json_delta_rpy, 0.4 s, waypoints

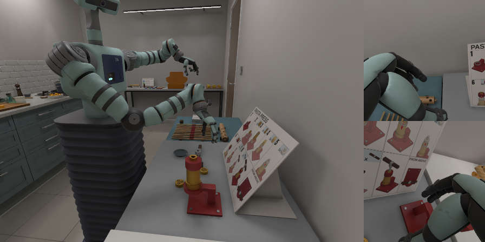R 532 -138 200, 0 -1 -100, 55 -83 1, 68, tips 12 -1 104, 18 79 106, 4 79 105. L 438 202 441, 24 -43 -87, -87 -50 0, 34, tips 13 -7 105, 13 -71 105, 5 -36 62. Base. Camera 509 -828 499, -12 94 -32, 99 13 -2

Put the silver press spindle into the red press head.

{"right": {"position": {"x": -48.0, "y": 94.8, "z": -73.3}, "rotation": {"roll": 1.1, "pitch": -0.1, "yaw": 26.4}, "thumb": {"thumb_x": -0.5, "thumb_y": -0.3, "thumb_z": 0.1}, "index": {"index_x": 0.4, "index_y": -0.1, "index_z": 0.0}, "middle": {"middle_x": 0.0, "middle_y": 0.1, "middle_z": 0.0}}, "left": {"position": {"x": -0.1, "y": 0.0, "z": 0.1}, "thumb": {"thumb_x": 0.1, "thumb_y": 0.0, "thumb_z": 0.0}, "index": {"index_x": 0.0, "index_y": -0.2, "index_z": 0.0}, "middle": {"middle_x": 0.0, "middle_y": 0.2, "middle_z": -0.6}}, "base": {"forward": 0.0, "left": -0.1, "turn_left": 0.0}}
